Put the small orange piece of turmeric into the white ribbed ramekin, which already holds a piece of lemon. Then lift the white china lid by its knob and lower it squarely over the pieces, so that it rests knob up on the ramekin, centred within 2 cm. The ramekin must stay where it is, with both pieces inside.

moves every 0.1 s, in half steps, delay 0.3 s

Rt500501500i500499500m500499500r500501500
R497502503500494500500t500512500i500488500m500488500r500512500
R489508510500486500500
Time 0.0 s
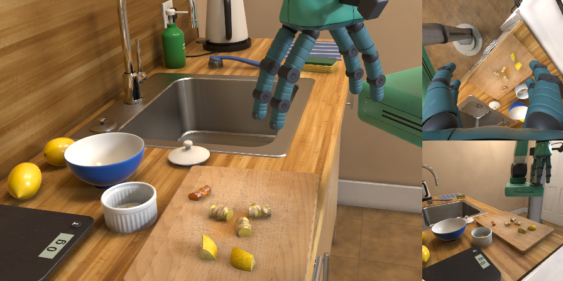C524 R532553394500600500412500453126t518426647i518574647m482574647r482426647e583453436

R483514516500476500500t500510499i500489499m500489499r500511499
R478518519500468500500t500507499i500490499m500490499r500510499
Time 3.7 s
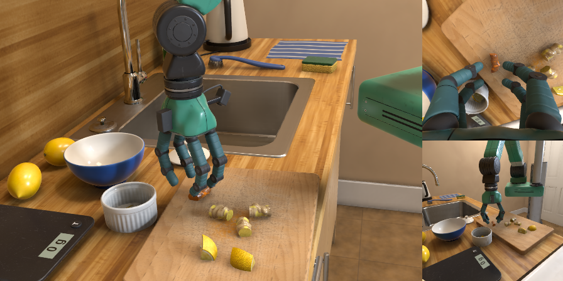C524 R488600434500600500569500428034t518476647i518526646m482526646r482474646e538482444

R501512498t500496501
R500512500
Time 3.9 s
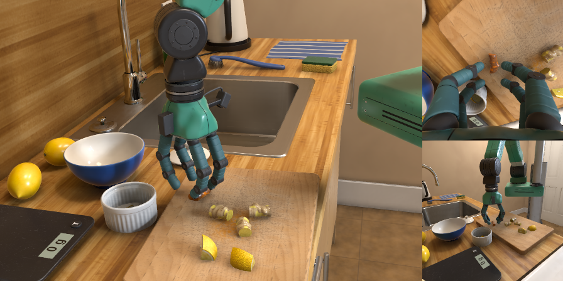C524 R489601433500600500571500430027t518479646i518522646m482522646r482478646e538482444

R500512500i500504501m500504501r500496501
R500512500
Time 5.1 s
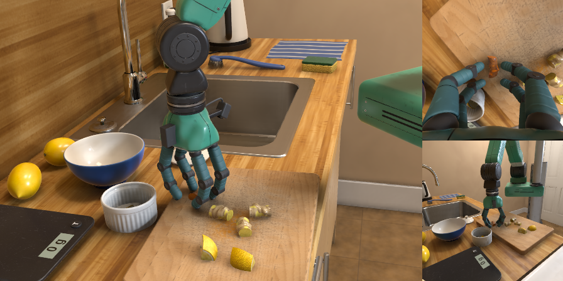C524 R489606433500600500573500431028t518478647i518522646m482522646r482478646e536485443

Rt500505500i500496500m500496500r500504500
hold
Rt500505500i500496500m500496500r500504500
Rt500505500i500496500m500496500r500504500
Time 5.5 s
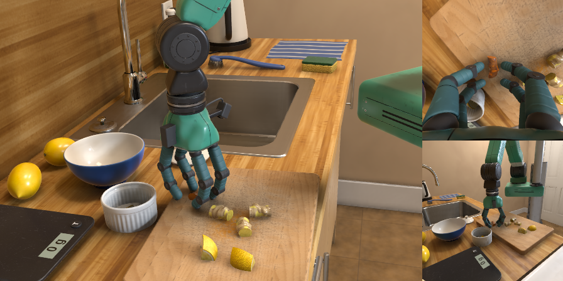C524 R489606433500600500572500431028t518478647i518522646m482522646r482478646e536485443

Rt500505500i500496500m500496500r500504500
Rt500505500i500496500m500496500r500504500
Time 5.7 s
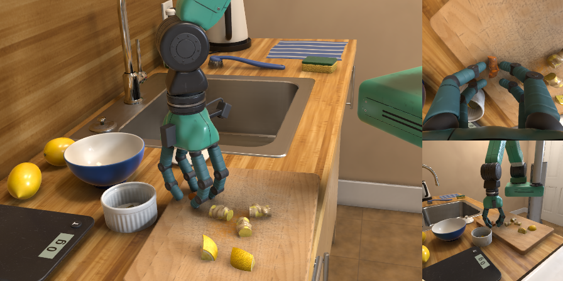C524 R489606433500600500573500431021t518482647i518519646m482519646r482481646e536485443

Rt500500499i500501500m500496500r500504500
Rt500499500m500496501r500504501
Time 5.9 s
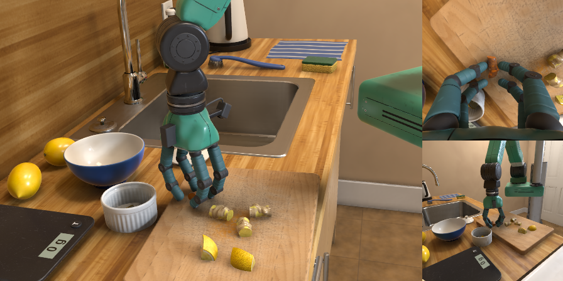C524 R489606433500600500573500431017t518484647i518518646m482517646r482483646e536485443

Rm500496500r500504500
Rt500503499i500496499m500497499r500502499
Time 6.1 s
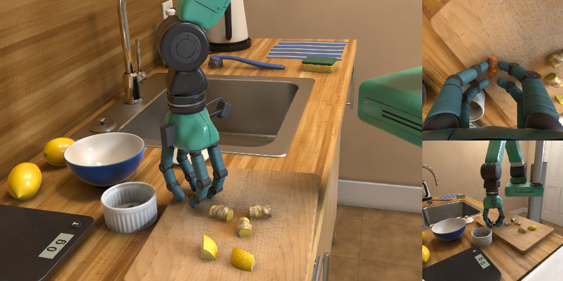C524 R489606433500600500573500431016t518486647i518517647m482515646r482485646e536485443

Rt500509497i500487496m500490496r500510496
Rt500514494i500480492m500484492r500516492
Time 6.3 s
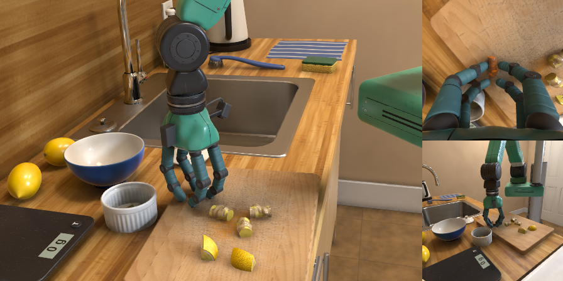C524 R489606433500600500573500431017t518485647i518518647m482513647r482487647e536485443

R500498500t500514494i500479491m500484492r500516492
R498480499t500509496i500486495m500493497r500507497
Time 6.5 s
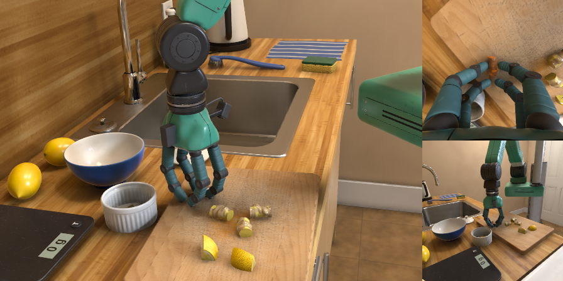C524 R489606433500600500573500431016t518485646i518517646m482511646r482489646e536485443

R494460498502500501500t500506498i500492497m500499499r500501499
R478444496
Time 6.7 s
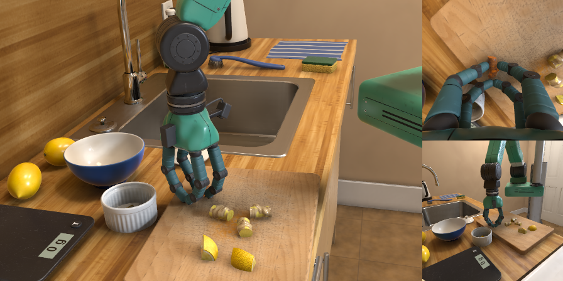C524 R489606433500600500573500431012t518487646i518515646m482506644r482494644e536485443

R458440493t500506498r500502499
R432454490
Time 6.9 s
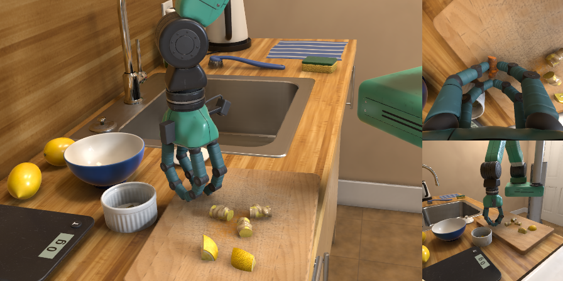C524 R489604433500600500573500431012t518487646i518515646m482506644r482494644e536484443

R416474488
R415494486
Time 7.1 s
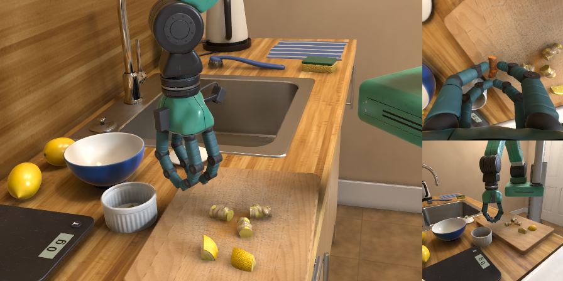C524 R486597432500600501572500431013t518487646i518516646m482507644r482493644e538482443

R421506487
R440516490
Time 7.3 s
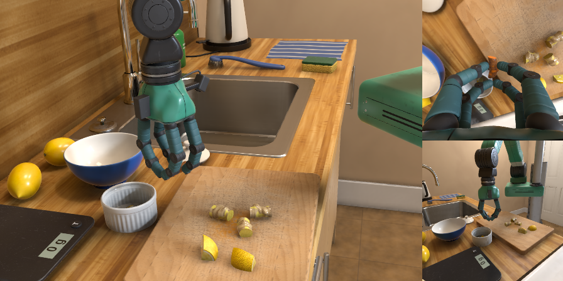C524 R478592431500600501572500431013t518486646i518516646m482507644r482493644e538483444

R458520493499500502500
R480512497
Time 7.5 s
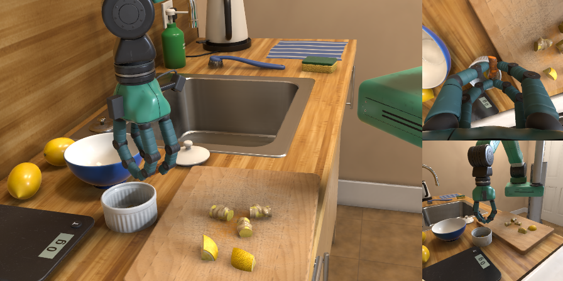C524 R469592430501600501573500431013t518486646i518516646m482507644r482493644e533488443

R494504498
hold
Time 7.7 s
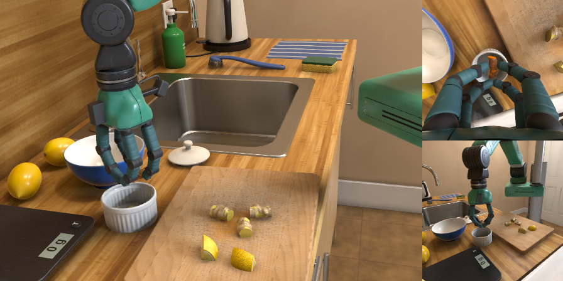C524 R463594429501600501573500431013t518486646i518516646m482507644r482493644e529495442

hold
R500510500
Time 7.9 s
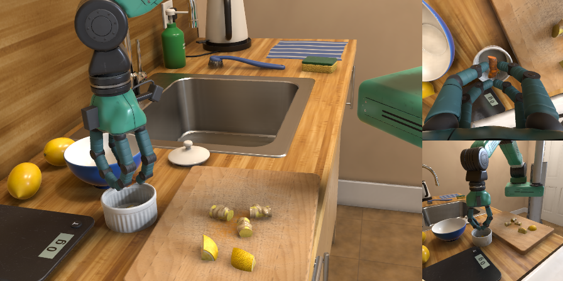C524 R462595429500600501573500431013t518486646i518516646m482507644r482493644e528498442

R498520499
R498528499
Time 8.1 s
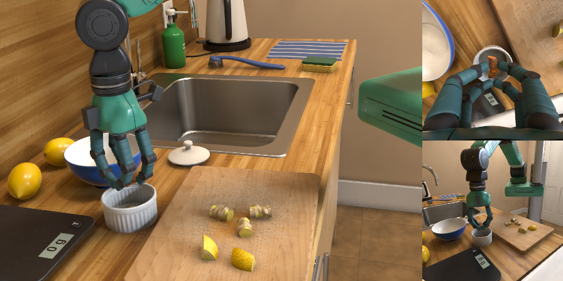C524 R462595429500600500573500431013t518486646i518516646m482507644r482493644e528498442

R499528498
R501524498
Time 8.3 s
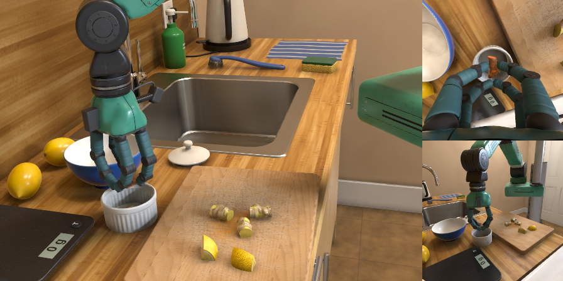C524 R462596428500600500573501431013t518486646i518516646m482507644r482493644e528498442

R500518500
R499510502
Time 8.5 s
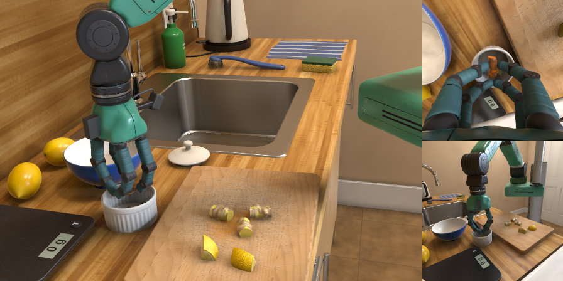C524 R461599428500600500573500431013t518486646i518516646m482507644r482493644e527500442

hold
R500500500
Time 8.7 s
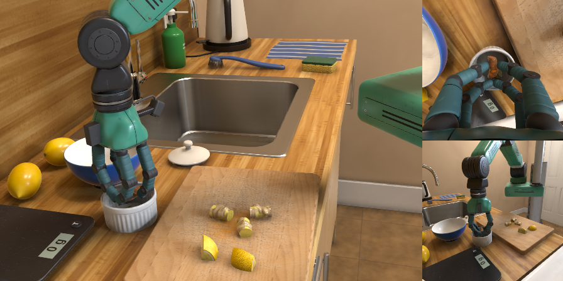C524 R462602428500600501573500431013t518486646i518516646m482507644r482493644e526501442

hold
Rt500505498i500494498r500502499
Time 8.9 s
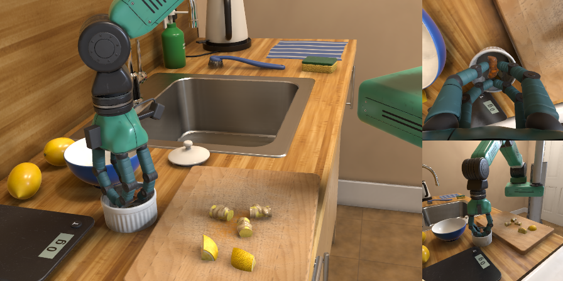C524 R462603428500600501573500431013t518486646i518516646m482507644r482493644e526502442

R500496500t500502500i500498500m500499500r500501500
R500490500t500499500i500501500m500501500r500499500
R500480500t500497500i500503500m500503500r500497500
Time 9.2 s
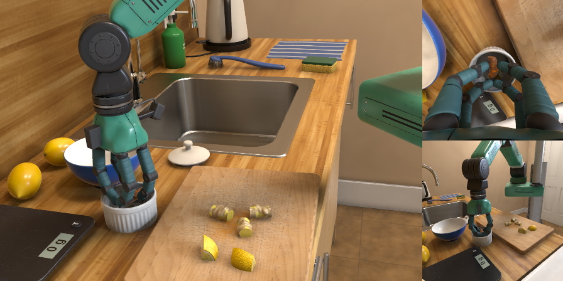C524 R462603428500600500573500431013t518486646i518516646m482507644r482493644e526502442

R501472502t500495499i500505499m500505500r500495500
R506456516t500489500i500511500m500514502r500486502
